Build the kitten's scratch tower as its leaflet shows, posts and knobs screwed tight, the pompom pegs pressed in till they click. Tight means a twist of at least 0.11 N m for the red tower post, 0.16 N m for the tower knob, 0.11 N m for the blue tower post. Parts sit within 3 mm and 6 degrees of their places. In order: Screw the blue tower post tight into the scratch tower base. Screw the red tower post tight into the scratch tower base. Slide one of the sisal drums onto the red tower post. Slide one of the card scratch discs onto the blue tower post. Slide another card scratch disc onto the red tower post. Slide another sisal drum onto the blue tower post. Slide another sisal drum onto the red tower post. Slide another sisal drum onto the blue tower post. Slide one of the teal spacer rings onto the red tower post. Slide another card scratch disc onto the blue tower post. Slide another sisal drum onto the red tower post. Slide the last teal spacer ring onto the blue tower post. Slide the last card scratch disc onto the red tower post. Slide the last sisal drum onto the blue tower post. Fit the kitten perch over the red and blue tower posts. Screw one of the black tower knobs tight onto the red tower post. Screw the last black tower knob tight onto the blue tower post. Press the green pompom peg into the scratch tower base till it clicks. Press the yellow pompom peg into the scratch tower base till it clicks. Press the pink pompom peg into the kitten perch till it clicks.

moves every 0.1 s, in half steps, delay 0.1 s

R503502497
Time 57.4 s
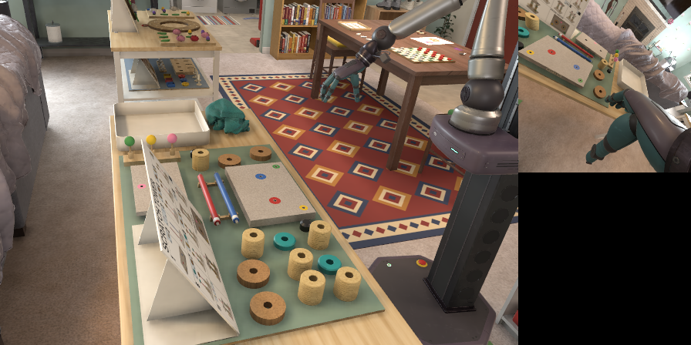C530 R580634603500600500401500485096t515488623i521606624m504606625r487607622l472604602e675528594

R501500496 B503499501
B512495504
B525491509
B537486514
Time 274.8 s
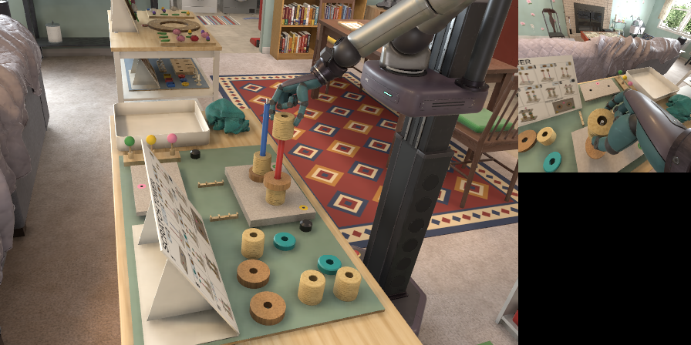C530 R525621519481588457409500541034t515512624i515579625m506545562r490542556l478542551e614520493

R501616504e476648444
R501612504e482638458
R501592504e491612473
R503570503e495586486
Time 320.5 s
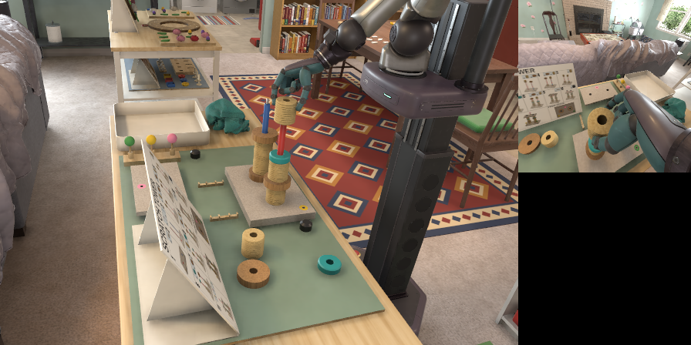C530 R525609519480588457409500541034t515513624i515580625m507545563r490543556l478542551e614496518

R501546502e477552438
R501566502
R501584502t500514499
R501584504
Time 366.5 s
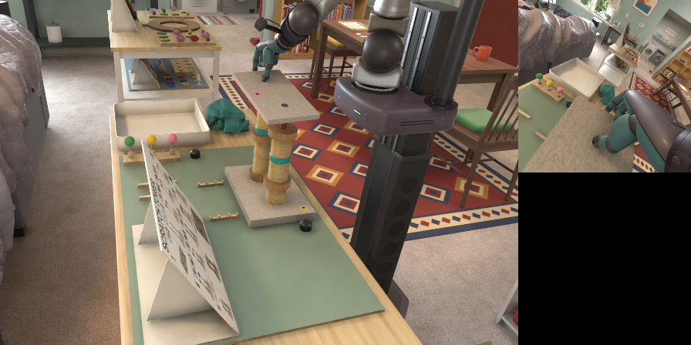C530 R506605559480598501459490591029t515515625i514574625m507545562r490543556l478542551e589493548

hold
hold
hold
R502512499498498499500
R503526497500496500500
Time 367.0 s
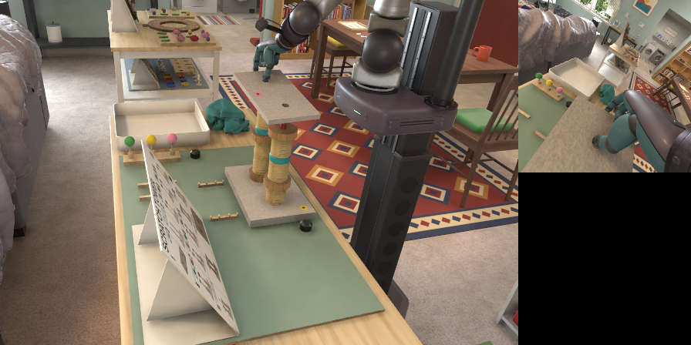C530 R507605559480598501459491591029t515515625i514574625m507545562r490543556l478542551e589493549

R503536495
R503536497
R502532501498500501500
R503530503
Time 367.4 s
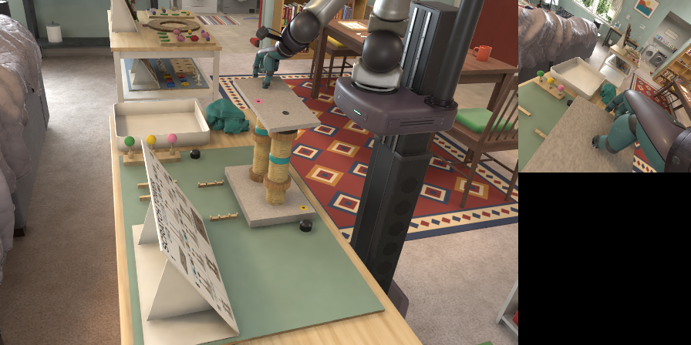C530 R507610558480598502457489590029t515515625i514574625m507545562r490543556l478542551e587495540

R501524502
R501520502t502532491i505471492
hold
R503504503
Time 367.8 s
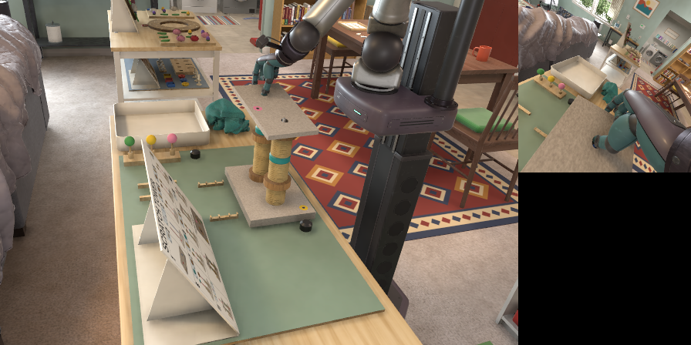C530 R507615558479598502458489590029t515515625i514574625m507545562r490543556l478542551e584497532

hold
hold
hold
R501500502500498500500t501525495i503477495
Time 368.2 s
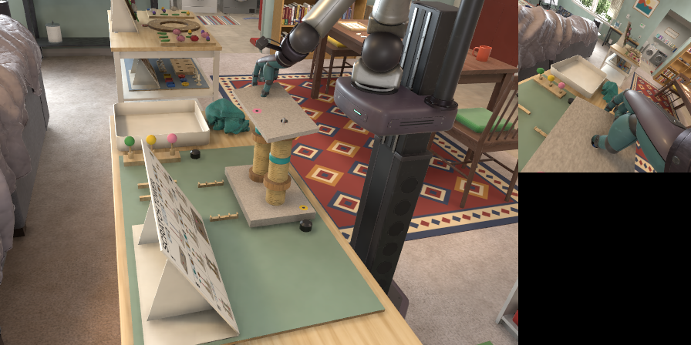C530 R507616558479598502458489590029t515516625i515574625m507545562r490543556l478542551e583497532

Rt500508499i501492499
Rt500499500i500501500
R501500502t500497500i500503500
R501500502498500499500t500495500i500505500
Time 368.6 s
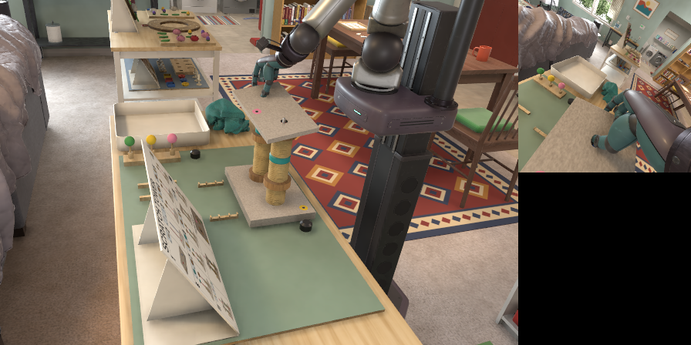C530 R507616558479598503457489590031t516515625i515576625m507545562r490543556l478542551e583497531

Rt499494500i500507500m500499505r500500503l500499502
Rt499495499i500505500m500498507r500499504l501498506
Ri500502500m500499508r500498507
Rt498498499m500500506r500499504l500499502
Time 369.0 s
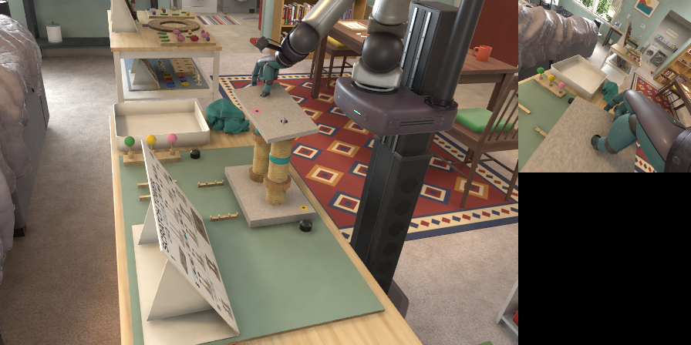C530 R507616558479598502457489590037t516511625i515583625m507544567r490542558l478540554e583497532

Rm500500505r500501503l500500502
Rr500500502l500500502
Rt499498500r500500502
R501498502l500500502
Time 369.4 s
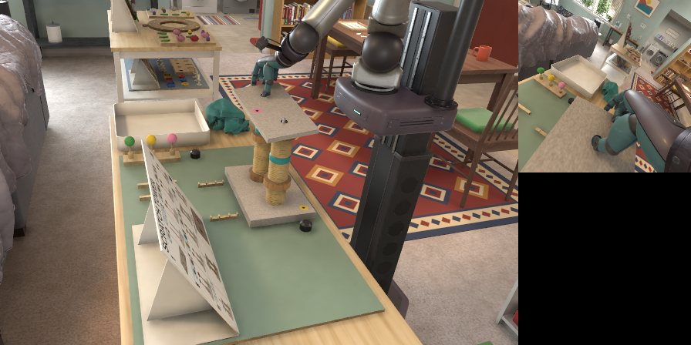C530 R507616558479598502457489590037t515511624i515583625m507543574r490541564l479539558e583497532

R501488502t499498501r500500502
R501478502r500499501
R501476504495500497500r500499501
R500482508488502493500t500501500
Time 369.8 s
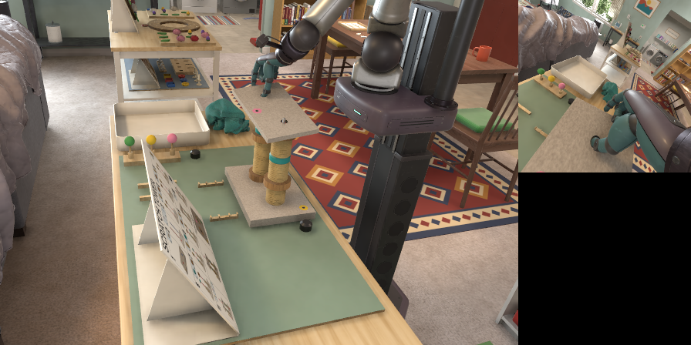C530 R507614558480598502457489590039t514509625i515583625m507543574r490541566l478539560e584496534

R496488514474502483500
R495492519461502475500
R492492523452502471500t500501500
R489494524446504469500
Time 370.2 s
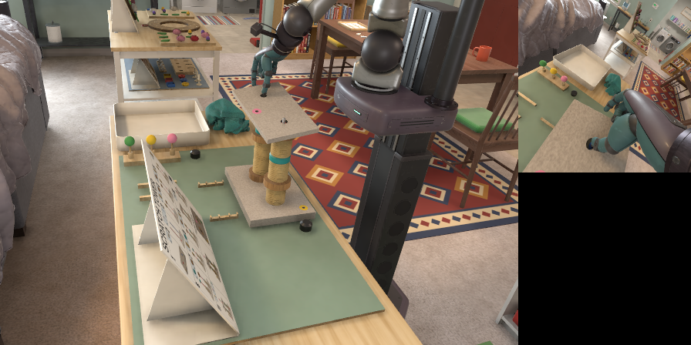C530 R507612559490599486459509591038t515510625i515582625m507543574r490540566l478539560e585494545

R489494524446504469500
R488494522444502469500
R490496520444502469500
R490496520444502469500
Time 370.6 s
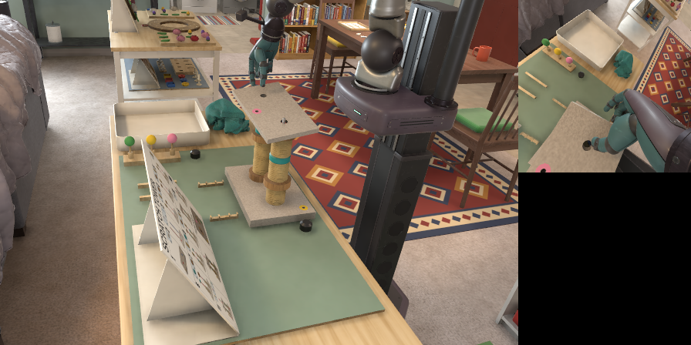C530 R506611562507590456466544583037t515511625i515582625m507543574r490540566l478539560e580494550

R491498518446502469500
R491502516451500473500
R495510511464500480500
R498520506478500488500
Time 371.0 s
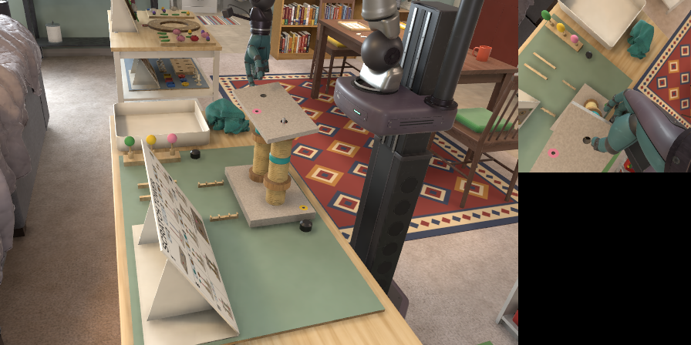C530 R504610564521570432477572566037t515511625i515582625m507543574r490540566l478539560e565497551

R506524493489500495500
R511522482
R514512473
R512504470
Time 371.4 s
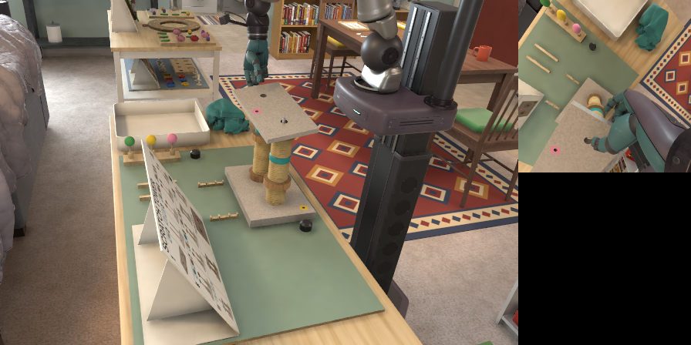C530 R505614563523564427480577561037t515511625i515582625m507543574r490540566l478539560e558500552

R508498477
hold
hold
R504500501
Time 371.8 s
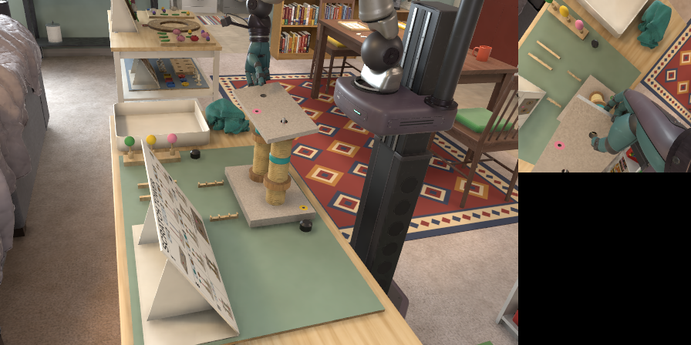C530 R506614559523564427480577561037t515511625i515582625m507543574r490540566l478539560e560499551

hold
R504498501
R502486501
R504476501
R508470502
R514472504
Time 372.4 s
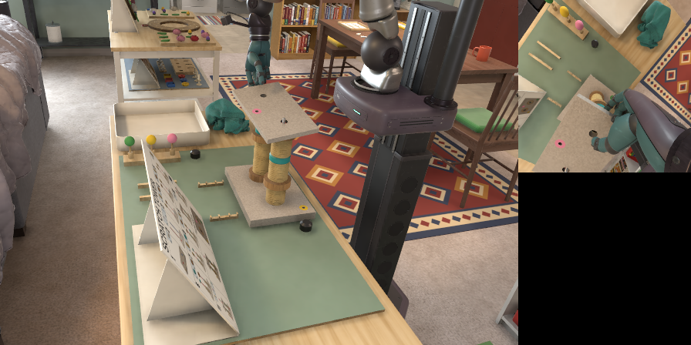C530 R506612559523564427480577561037t515511625i515582625m507543574r490540566l478539560e561498551

R519482505
R525490507
R528496510i500498500
R527498509
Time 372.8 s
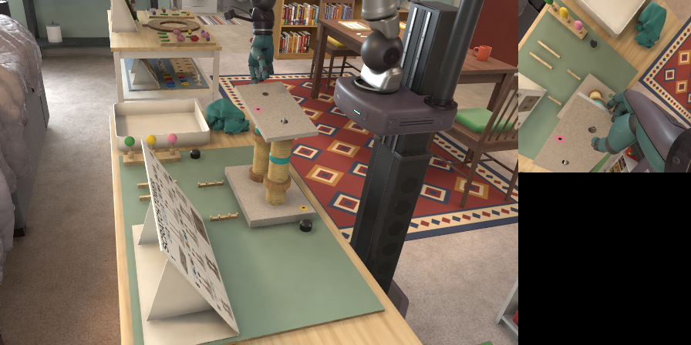C530 R509609559523564427480577561038t515511625i515584625m507543574r490540566l478539560e566497552

R521498508i500497500
hold
Ri501496500
hold
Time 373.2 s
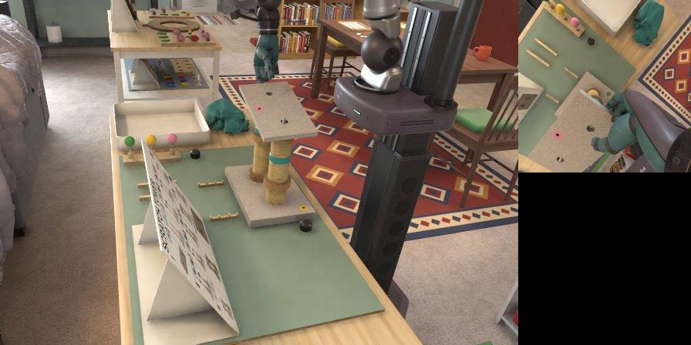C530 R512609561523564427480577561038t515511625i515584625m507543574r490540566l478539560e568496553

Ri501496500
R502500501
R502508501
R502518501i500497500
R502526501
R502530501
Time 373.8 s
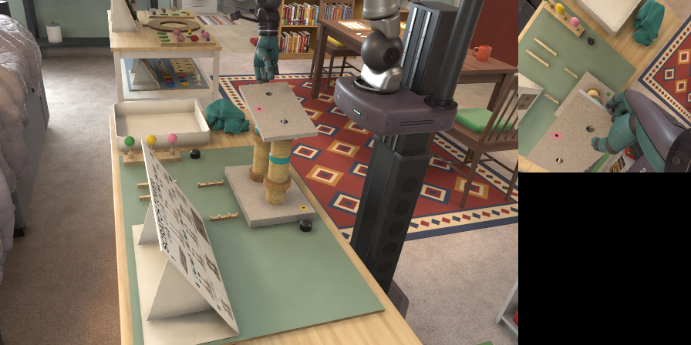C530 R512610561523564427480577561037t515511625i516582625m507543574r490540566l478539560e567496553

R502530501
R502530501i499497500
R502528501
R500528500
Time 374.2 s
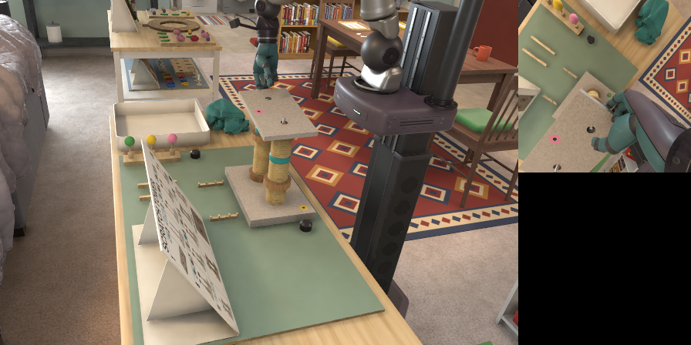C530 R512615561523564427480577561037t514511625i515582625m507543574r490540566l478539560e563498552

R502528501i500498500
R502526501
R501518502
R502508501
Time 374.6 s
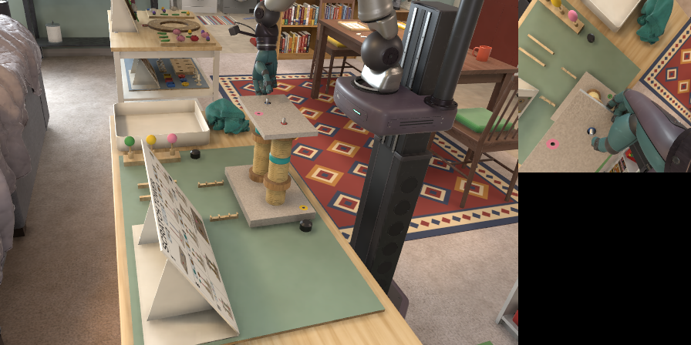C530 R512620560523564427480577561036t514511625i514581625m507543574r490540566l478539560e558500552

Ri501501500
hold
Ri500502500
R501498504
R497498520
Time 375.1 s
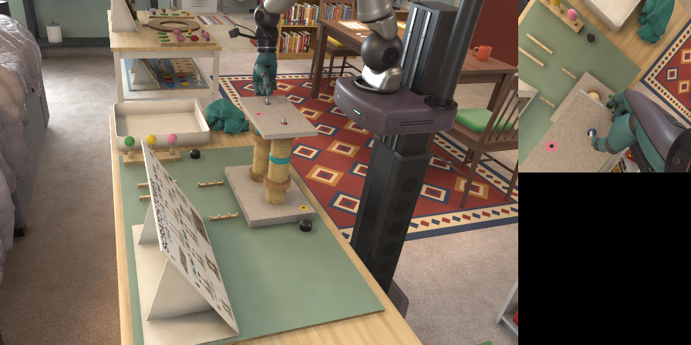C530 R512622560523564427480577561036t514511625i515581625m507543574r490540566l478539560e557500552

R491498535
R487492548
R487482550
R490468539
